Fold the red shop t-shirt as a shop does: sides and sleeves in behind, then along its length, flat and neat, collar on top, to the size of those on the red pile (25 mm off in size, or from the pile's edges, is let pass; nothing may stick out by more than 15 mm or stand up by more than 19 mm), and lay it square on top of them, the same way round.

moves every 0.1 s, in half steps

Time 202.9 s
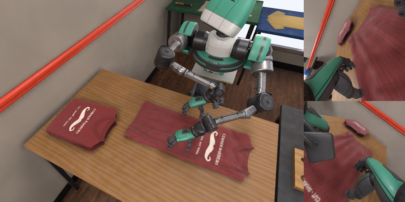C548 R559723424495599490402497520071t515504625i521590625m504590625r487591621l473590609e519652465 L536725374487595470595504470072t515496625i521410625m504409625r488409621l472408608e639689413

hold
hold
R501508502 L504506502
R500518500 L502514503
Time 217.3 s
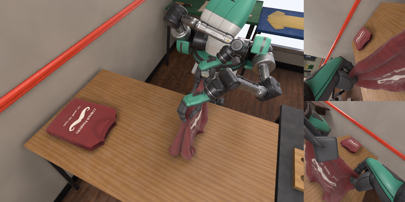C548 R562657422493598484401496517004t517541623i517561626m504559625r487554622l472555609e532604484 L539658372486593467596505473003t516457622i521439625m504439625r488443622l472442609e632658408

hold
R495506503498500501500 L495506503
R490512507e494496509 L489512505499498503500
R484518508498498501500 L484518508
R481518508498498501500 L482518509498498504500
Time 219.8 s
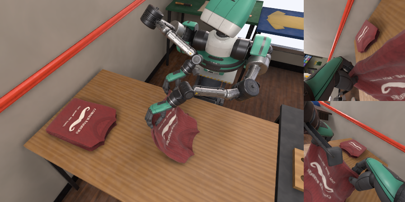C548 R526685433488596474401490506004t521541623i525560626m505559626r487553622l472554609e504613502 L504685383481589458598512482003t516457622i521439625m504439625r488443622l472442609e614667417

R477520508498496501500e488506515 L476520507498498501500e488492508
R478518507498498501500 L478518507498498501500e488492508
R480516506498498501500 L481516508498498501500e491496508
R484514505e481518508 L486514504498498501500e493496504
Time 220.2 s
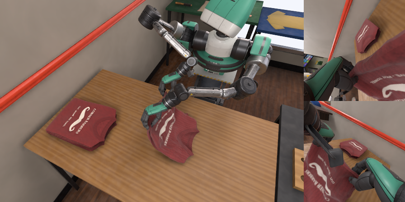C548 R521689434488596473401489505004t521541623i525560626m505559626r487553622l472554609e501614505 L499689384481588456598513483003t516457622i521439625m504439625r488443622l472442609e611666419

R491508504498500501500e486516504
hold
L500498500
hold
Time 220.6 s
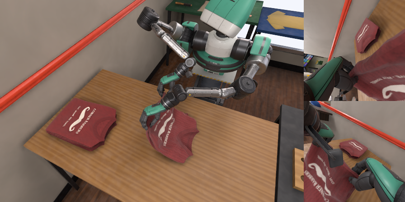C548 R520690435488595472401489505004t521541623i525560626m505559626r487553622l472554609e499616505 L498690384481588456598513484003t516457622i521439625m504439625r488443622l472442609e610666419

hold
hold
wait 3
R502498499500498500500 L502498499 B500500499
R503498498 L505498497 B500500498
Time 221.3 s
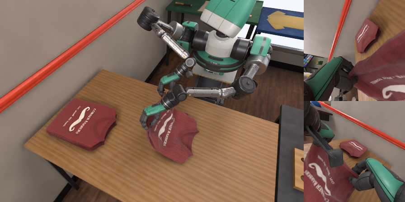C548 R520690435488595472401489504004t521541623i525560626m505559626r487553622l472554609e499616505 L498690384481588456598513484003t516457622i521439625m504439625r488443622l472442609e610666419

R504498495500498500500 L508498494500498500500 B500500496
R507500493500498500500 L511500491 B500499495
R509500492500496500500 L514500488500496500500 B500499493
R511500491 L516498487 B500499492
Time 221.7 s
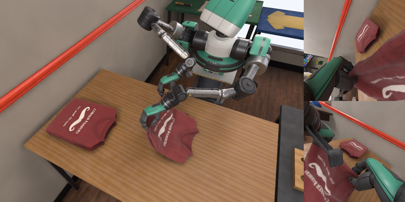C548 R520690435488595473401489504004t521541623i525560626m505559626r487553622l472554609e500616506 L498690384481588456598513484003t516457622i521439625m504439625r488443622l472442609e610666418

R513498487500496500500 L519498485500496500500 B500500490
R516498485500496500500 L521498481500496500500 B499500489
R517500482500494500500 L524500479500494500500 B499499488
R518500483500494500500 L528500477500494500500 B499499487
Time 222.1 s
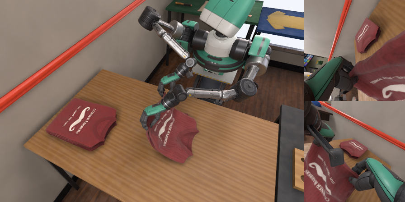C548 R520690435488596473401489504004t521541623i525560626m505559626r487553622l472554609e501616506 L498690384481588456598513484003t516457622i521439625m504439625r488443622l472442609e611667416

R517498482498494501500 L529500476500494500500 B500499485
R519498478498494501500 L530500473500494500500 B500499483
R524500475500492500500 L533498471500492500500 B500499482
R524500475499492498500 L537498469500492500500 B499499481
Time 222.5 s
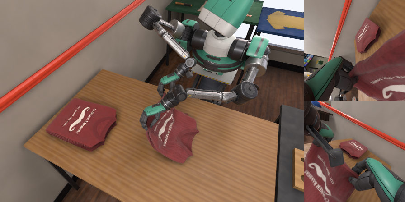C548 R520690434488595473401489504004t521541623i525560626m505559626r487553622l472554609e502616507 L498690384481588456598513484003t516457622i521439625m504439625r488443622l472442609e611668413

R524498475499492498500e516496477 L539498469500492500500 B499499480
R527498475500490500500 L541498468500492500500 B499498479
R527498472500490500500 L540498466500492500500 B500498479
R528500470500490500500 L542500462500490500500e537500480 B500498478
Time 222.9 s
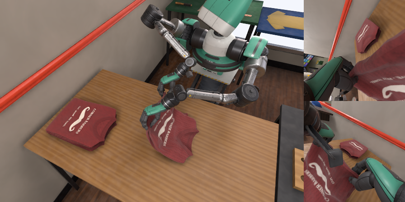C548 R520690435488595473401489504004t521541623i525560626m505559626r487553622l472554609e504616509 L498690384481588456598514484003t516457622i521439625m504439625r488443622l472442609e611670410

R528500467500492500500 L543500460500490500500e539498479 B499499477
R531500467500490500500 L546500460500490500500 B499499476
R532498469497490499500 L550498462500490500500 B499499476
R532498469497490499500 L548496461500490500500 B499498475
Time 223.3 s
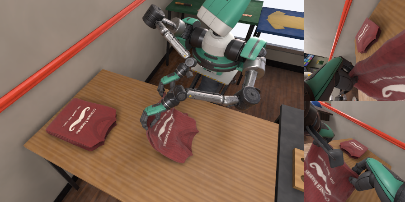C548 R520690435488595472401489504004t521541623i525560626m505559626r487553622l472554609e507616511 L498690384480588456598514484003t516457622i521439625m504439625r488443622l472442609e612670406

R530500468500490500500e520498472 L547500459502490499500 B499498475
R531498467500490500500 L547500459502490499500 B500498474
R531498467500490500500 L549500458500490500500 B500498474
R533500466500490500500 L549500458499490498500 B499498474
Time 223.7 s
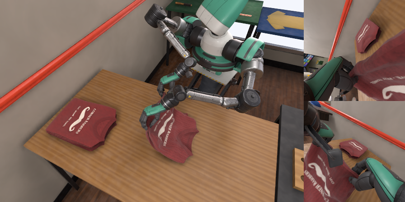C548 R519690435488595473401489505004t521541623i525560626m505559626r487553622l472554609e509616513 L498690384480588456598514484003t516457622i521439625m504439625r488443622l472442609e611671403

R533500466500488500500 L549498458499490498500 B499499475
R531498467498488501500 L548496461500490500500 B499499475
R531498467497490499500e518502473 L549498458500490500500 B499498475
R530498466499490498500e521498474 L547502459500490500500 B499498475
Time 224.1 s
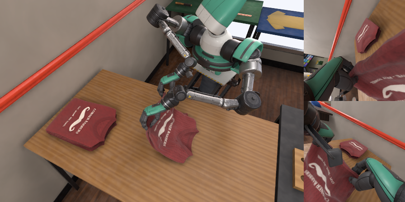C548 R520690435488595472401489505004t521541623i525560626m505559626r487553622l472554609e512617516 L498690384481588456598513484003t516457622i521439625m504439625r488443622l472442609e611672400

R530498468500490500500e518502473 L546498460500490500500 B499498475
R531500470500490500500e515504476 L544498461500490500500 B499499476
R531500470500490500500 L544500461500490500500 B499499477
R528498470500490500500 L545500463500490500500 B500499478
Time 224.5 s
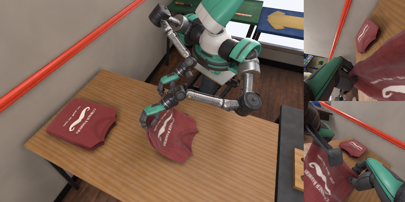C548 R520690435488596473401489504004t521541623i525560626m505559626r487553622l472554609e515618518 L498690384480588456598514484003t516457622i521439625m504439625r488443622l472442609e611672398

R528498470498492501500 L543500464500492500500 B500498478
R525500472497492499500 L538498467499492498500e537492490 B500498479
R524500475499492498500 L537498469499492498500e534490490 B499499480
R523498477500492500500 L535496470500492500500 B499499481
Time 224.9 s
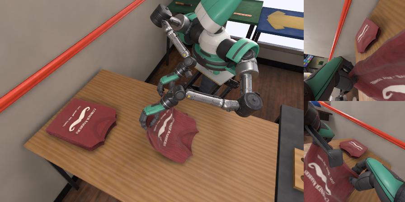C548 R519690435488595472401489505004t521541623i525560626m505559626r487553622l472554609e517619519 L497690385481588456598513483003t516457622i521439625m504439625r488443622l472442609e611671396

R523498477500492500500 L535500470502492499500 B499499482
R522498478500492500500 L532498472502494499500 B500499483
R518500481500494500500 L528500477500494500500 B500499485
R517500482500494500500 L526500478500494500500 B500499486
